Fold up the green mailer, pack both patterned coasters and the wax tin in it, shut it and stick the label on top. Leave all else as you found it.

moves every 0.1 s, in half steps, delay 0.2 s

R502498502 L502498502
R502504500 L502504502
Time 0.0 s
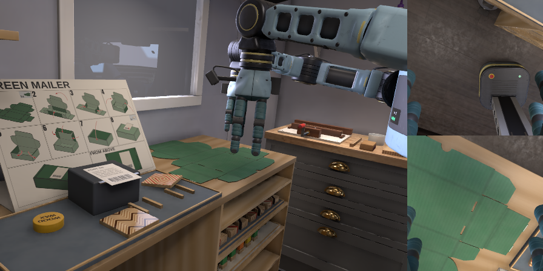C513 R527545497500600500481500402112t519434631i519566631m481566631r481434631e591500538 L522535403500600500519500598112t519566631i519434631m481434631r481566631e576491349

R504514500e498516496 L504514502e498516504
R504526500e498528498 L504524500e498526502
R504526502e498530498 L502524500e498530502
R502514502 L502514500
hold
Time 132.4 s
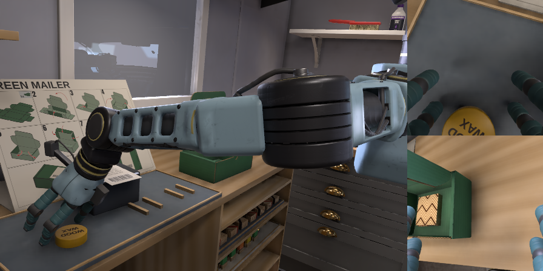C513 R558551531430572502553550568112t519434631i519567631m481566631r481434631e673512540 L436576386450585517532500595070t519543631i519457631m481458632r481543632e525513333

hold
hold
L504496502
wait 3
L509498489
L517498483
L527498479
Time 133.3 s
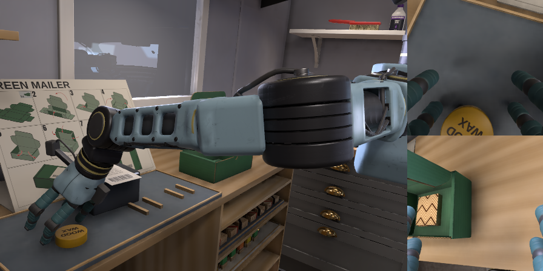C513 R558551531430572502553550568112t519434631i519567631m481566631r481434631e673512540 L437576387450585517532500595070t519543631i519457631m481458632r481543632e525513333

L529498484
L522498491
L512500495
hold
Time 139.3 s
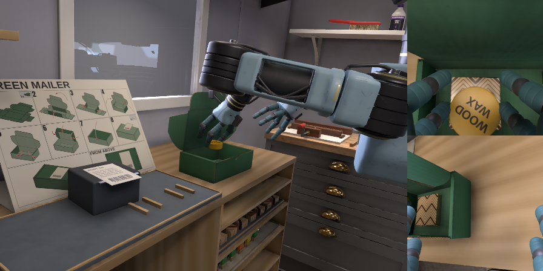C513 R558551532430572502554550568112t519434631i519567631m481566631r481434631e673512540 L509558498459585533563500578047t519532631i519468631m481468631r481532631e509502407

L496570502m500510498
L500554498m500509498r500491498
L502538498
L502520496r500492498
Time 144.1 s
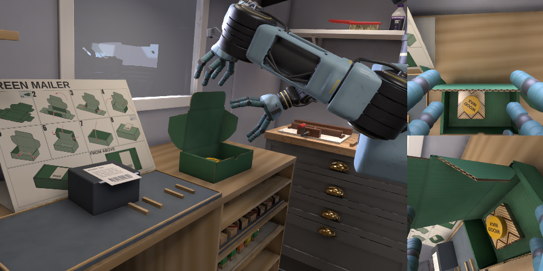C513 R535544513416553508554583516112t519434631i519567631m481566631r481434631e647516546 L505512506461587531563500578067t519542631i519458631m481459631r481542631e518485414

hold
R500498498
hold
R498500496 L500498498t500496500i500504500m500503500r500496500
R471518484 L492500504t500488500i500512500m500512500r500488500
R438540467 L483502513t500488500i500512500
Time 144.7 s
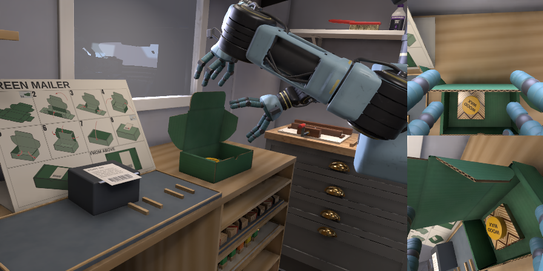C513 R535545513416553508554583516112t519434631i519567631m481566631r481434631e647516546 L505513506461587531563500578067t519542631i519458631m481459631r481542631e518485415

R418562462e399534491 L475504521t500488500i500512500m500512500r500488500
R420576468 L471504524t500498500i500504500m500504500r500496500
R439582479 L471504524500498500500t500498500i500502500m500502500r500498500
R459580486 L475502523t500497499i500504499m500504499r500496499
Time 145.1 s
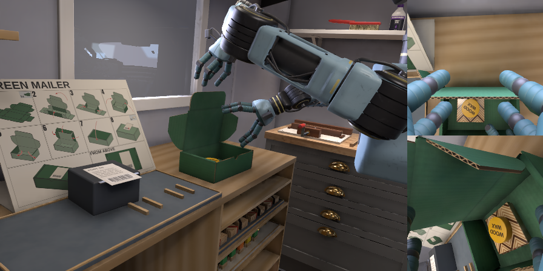C513 R526550510416553508554583516112t519434631i519566631m481566631r481434631e637520546 L502513508461587531563500578044t519530631i519469631m481469631r481531631e519485417

R476568493 L477504525t500492499i500510498m500511498r500489498
R486554501 L477506523t500499500i500502500m500502500r500498500
R494540506 L479514517t500496500i500507499m500508499r500493499
R500530508 L485524511t500502501i500497501m500497501r500503501
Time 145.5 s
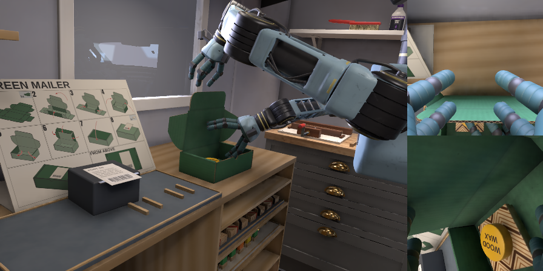C513 R517564507416553508554583516112t519434631i519566631m481566631r481434631e628527543 L497514513461587530562500578035t519526630i519474630m481474631r481526631e523486422

R501528510498500494500 L490530507
R494522508493500490500m500509497 L494534502
R492518508493500490500m500514496 L506528494
Rm500517494 L519520483t500501500
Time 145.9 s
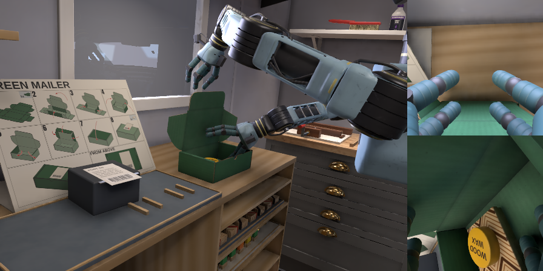C513 R517569508416554508554582516112t519434631i519565632m481555634r481434631e628529543 L495517515461587531562500578032t519525631i519476631m481476631r481524631e524489425

Ri500505498m500520493 L531510472
R496514502498500502500i500506498m500522492 L536504468
Ri500506497m500524490 L538504466500500500500
Ri500507497m500526489 L540510468502500500500
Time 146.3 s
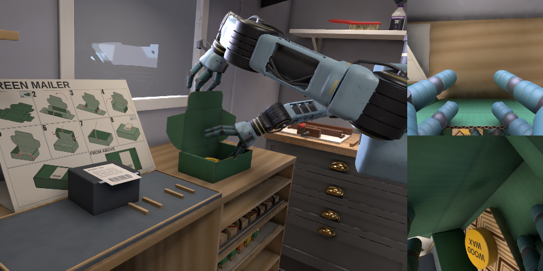C513 R517569509419558506559580514112t518434631i519562632m481554635r481434631e627528543 L498521512460586531562500578036t519526631i519474631m481474631r481526631e520489420

Rm500528488 L538518468502500502500
Ri500508497m500530487 L536526470504500504500
Ri500509497m500532485 L531534474506500508500e484498469
Rt503496499m500534484 L523544479509500514500e484502471
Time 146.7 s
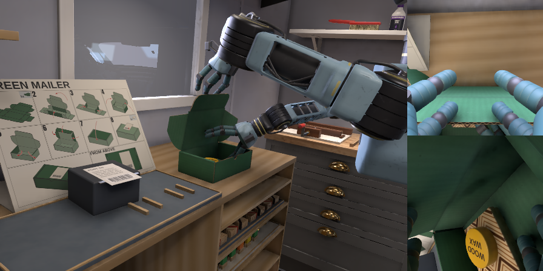C513 R517569509418557506557581514111t517436632i519563632m481554635r481434631e627528543 L504522508459586532562500578036t519526631i519474631m481474631r481526631e517489415

R494516504t503495498i500509496m500536482 L515552485515500519500
Ri500509496m500537480 L508558492519500527500
Rt503493497i500509496m500538478 L498562498526500535500m500499500
Rt503493497m500539477 L492562504530500538500
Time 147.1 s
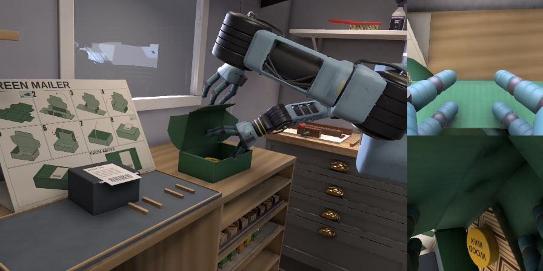C513 R517569509417556506556581514111t517438633i519564632m481556635r481434631e628528543 L509528504453580537562500579036t519526631i519474631m481475631r481526631e514489410

Rt503492497m500540475 L492548504526500531500
Rm500541474 L496526502m500499500
Rm500542473 L505484476500500500500
Rm500542472 L515450443489502489500
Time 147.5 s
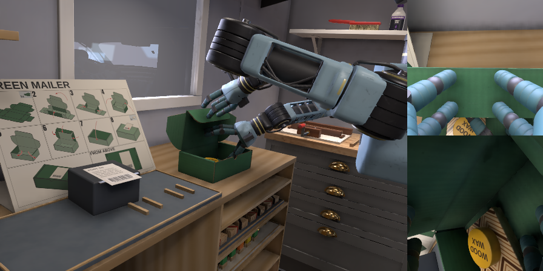C513 R516568509418557505557581514112t520433631i519567631m481558635r481434631e627528543 L509537504438562549562500579036t519526631i519474631m481474631r481526631e512493408

Rm500542472 L505440408485508485500
Rt499501500i500505498m500542471 L484452387485518485500
Ri500504498 L456476386487538487500
Rt499502501i500503499 L436494395489558489500
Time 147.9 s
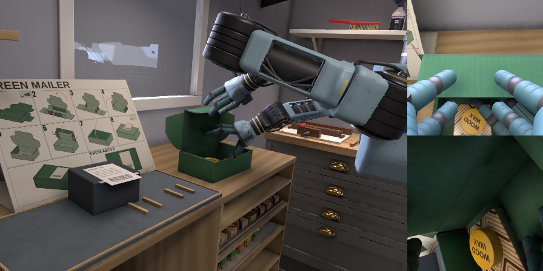C513 R516568509418557505558581513112t521430630i519568630m481560634r481434631e627528543 L510532496441565548563500578036t519526631i519474631m481474631r481526631e510490400

Rt499502501m500541471 L425506408492576492500
Rt499502501i500502499m500541471 L420512418496586494500
Rt499502501i500501499m500541471 L416516436498590496500
Rt499502501 L412524457502590496500
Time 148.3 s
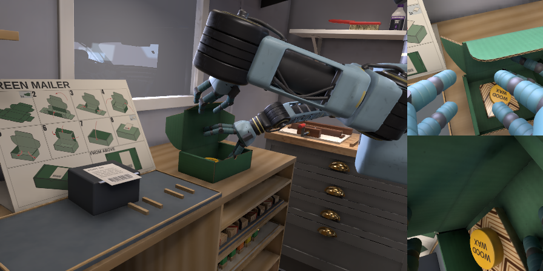C513 R516568509418557505557581513112t519432630i519569630m481560634r481434631e627528543 L500530475466572560587499550036t519526631i519474631m481474631r481526631e508498364

Rt500502501i500499500 L405536493504588498500
Rt500502501i500498501m500540472 L403548527508586500500
Ri500497502 L411554553510580501500
Rm500539473 L421552564510570503500
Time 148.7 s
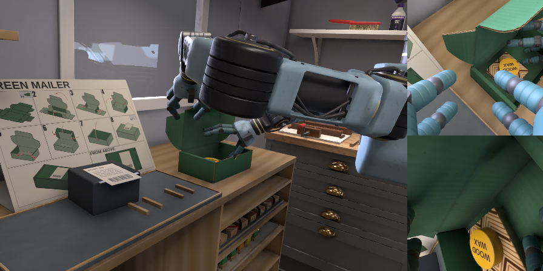C513 R516568509418557506557581513112t518434631i519569630m481560634r481434631e627527543 L485535469503573569600497499036t519526631i519474631m481474631r481526631e508506362

Ri500498501m500539473 L431550566510560503500
Rm500538474 L455536549508542504500
Rt501501500 L480522529
Rm500538475
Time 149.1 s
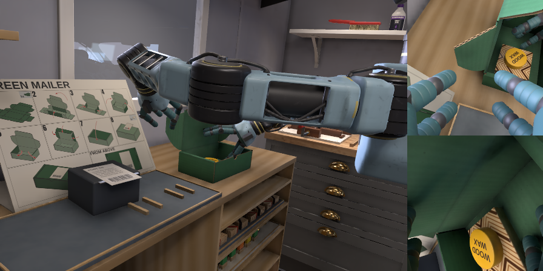C513 R516568509418558505558581513112t518434631i519567631m481560634r481434631e627527543 L473543477529569566592498461036t519526631i519474631m481474631r481526631e504511381

hold
Rm500540475
hold
Rm500541474
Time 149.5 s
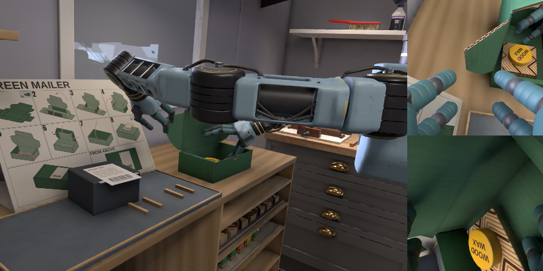C513 R516568509418557505558581513112t519435631i519566631m481559633r481434631e627528543 L471546481535568565588500453036t519526631i519474631m481474631r481526631e505513391

Rt500499500m500542473
Rt500499500m500543472 L504498506
Rt500499499m500543470
Rt500499499m500543470 L502500506500502500500
Rt500498499m500543469
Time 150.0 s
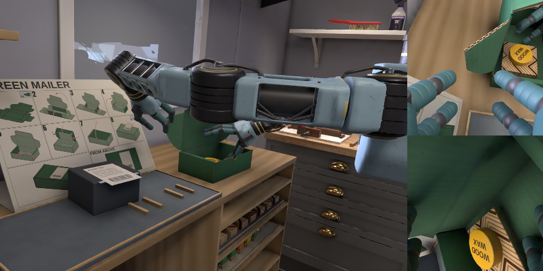C513 R516568509418557505558581513112t519435632i519566631m481560633r481434631e627527543 L471545481535568565588500453036t519526631i519474631m481474631r481526631e505512391

Rm500543469
hold
L504502508
Rm500542470 L513506527
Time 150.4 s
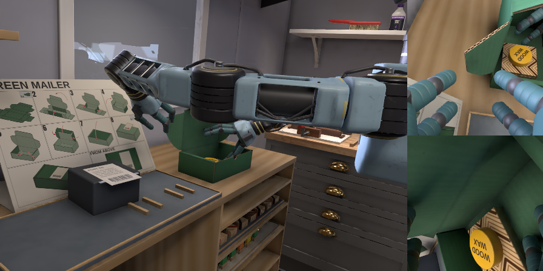C513 R516568509418557505558581513112t519434631i519566631m481560634r481434631e627527543 L471545481535568565588500452036t519526631i519474631m481474631r481526631e505512391

Rm500542470 L527510547
Rm500542470 L538512542e502496504
L545510520500498500500e497496474
L539506488e495498446
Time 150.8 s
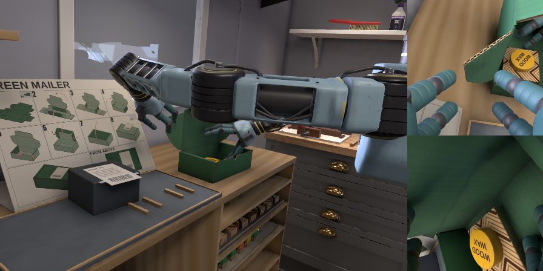C513 R516568509418557505558581513112t518434631i519566631m481560634r481434631e627527543 L474547487535568564588500452036t519526631i519474631m481474631r481526631e505513394

Rm500541471 L534504466500498500500
Rm500541472 L532502456500494500500
L536502458498486500500
Rm500540472 L540502470498460500500i500501500
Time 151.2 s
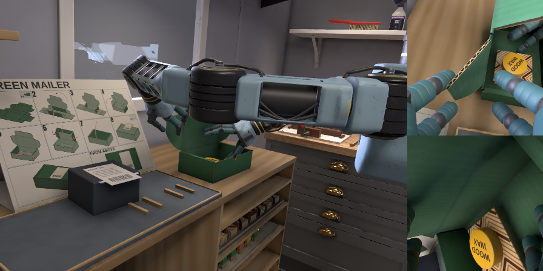C513 R516568509418557505558581513112t518434631i519566631m481560634r481434631e627527543 L481548483533568565589501454037t519526631i519473631m481474631r481526631e504512383

Rm500540473 L545502484498436498500i500502500
Rt501500500m500539473 L552500493500418498500
L558500503502414498500
Rm500539474 L563500511502412498500i500503500
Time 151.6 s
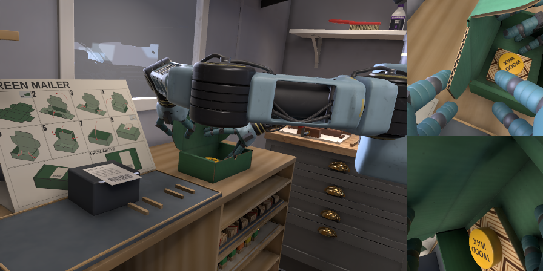C513 R516568509418557505558581513112t518433631i519566631m481559634r481434631e627528543 L487548479510569571599501485038t519526631i519472631m481474631r481526631e506509367

L565498519502414498500i500503499
Rt500501501m500540475 L562496529502416500500i500504499
Rt500502501m500541474 L556496537502424502500
Rm500542473 L551496545502438502500e490480607
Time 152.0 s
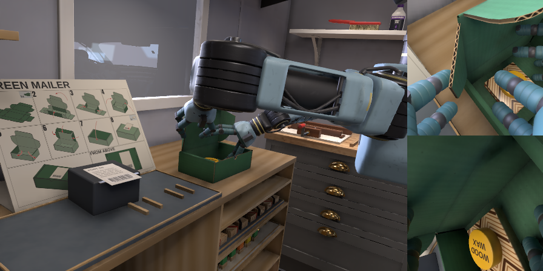C513 R516568509418557506557581513112t519433631i519566631m481559632r481434631e627528543 L496548480478569569595500530038t519526631i519472632m481474631r481526631e507504365

Rm500543471 L545496552502454502500i500505499
L535498556502470500500
Rm500542470 L527498555500482500500i500506499
L518500539
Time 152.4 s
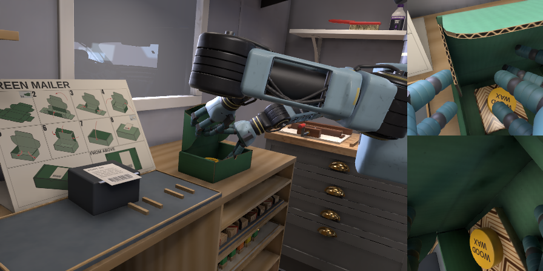C513 R516568509418557505557581513112t518434631i519566631m481560634r481434631e627528543 L504548488454568557578500563038t519526631i519472631m481474631r481526631e505501385

L507500516i500507499
Rm500541471 L493500484500502500500
L480500461500508500500
Rm500541471 L465500452500516500500i500504499
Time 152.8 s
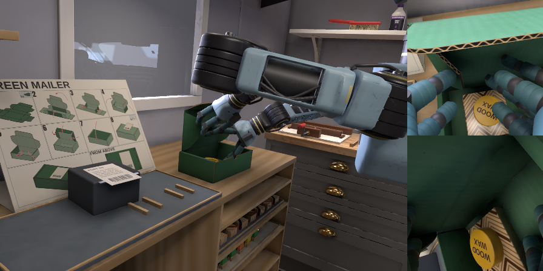C513 R516568509418557505557581513112t519434631i519566631m481560634r481434631e627527543 L506547492452568556576500565035t519526631i519475631m481474631r481526631e506500390

L455498452498522500500i500502499
Rt500499500m500541472 L448498457498528500500i500500499
Rm500540472 L450496465498530500500i500498500
Rm500540472 L465496476i500497501
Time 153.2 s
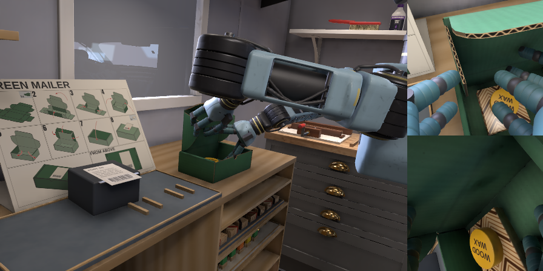C513 R516568509418557505558581512112t519435631i519566631m481560634r481434631e627527543 L500547484458568560582500558032t519526631i519478630m481474631r481526631e505501380

Rm500540473 L483496489500510500500i500496501
hold
Rt500500499m500539473 L498500504
hold
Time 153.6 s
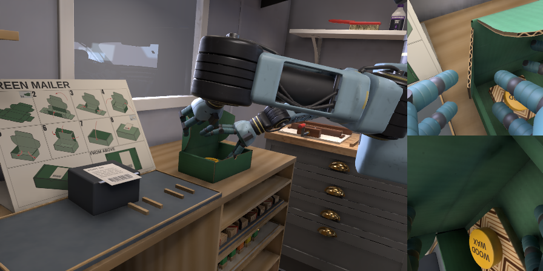C513 R516568509418558505558581513112t519434632i519566631m481559634r481434631e627527543 L495547480465568564588500548035t519526631i519475631m481474631r481526631e506503370

Rm500539474
R502516502t500507500i500493500m500516491r500507500
R498504500t500513501i500489500m500495498r500512500
R496486498t500513501i500489500m500491499e490488501
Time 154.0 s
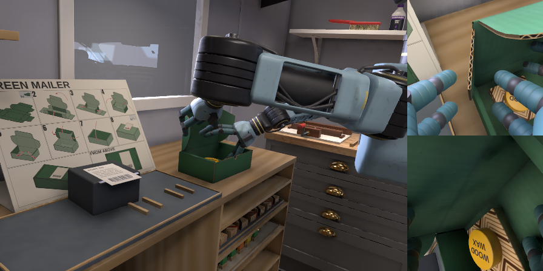C513 R516569509418558506558581513112t519435631i519564632m481559632r481435631e627528543 L495547480465568564588500548036t519526631i519474631m481474631r481526631e506503370

R504460496t500512500i500490499m500488500r500510499e496476504 L502500500
R520438493502500502500t500511500i500490500m500486501r500510500
R539428488504500504500t500511500i500490500m500487501r500511500
R549424487506498506500t500511500i500489500m500488500r500512500
